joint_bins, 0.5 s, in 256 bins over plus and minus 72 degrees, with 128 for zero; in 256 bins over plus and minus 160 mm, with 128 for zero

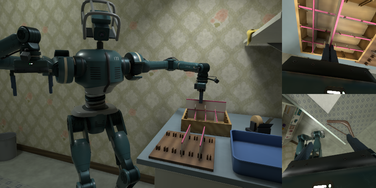R joints 159 86 -134 125 -72 107 -140, 307 -370 1048, 0 0 -100, 0 -100 0, 110. L joints 75 98 -77 100 -89 88 41, 326 548 924, 0 1 -100, 62 -78 -1, 3. Torso joints 356. Base. Camera 1161 -403 1180, -84 51 -18, 52 86 2

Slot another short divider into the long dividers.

128 128 128 128 128 128 128 255 127 130 127 124 129 126 126 0 128 128 128 128
